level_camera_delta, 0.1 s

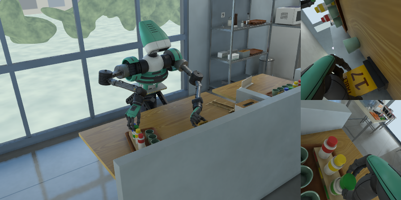R -139 802 1479, 0 100 1, -58 0 -82, 34, tips 15 21 124, 24 70 125, 6 70 125, -10 43 56, -22 41 51. L 285 841 1520, 47 32 -82, 87 -1 50, 45, tips 15 -5 124, 15 -86 125, 6 -45 63, -10 -43 56, -22 -42 51. Base. Camera 913, -2 39 92, 100 6 0

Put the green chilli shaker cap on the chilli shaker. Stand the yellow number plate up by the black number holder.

R500500500500500500485t501515497i499492498m500492497r500500500l500500500 L500503501498500499484t500491500i501509500m500501500r500500500l500500500 B500500500
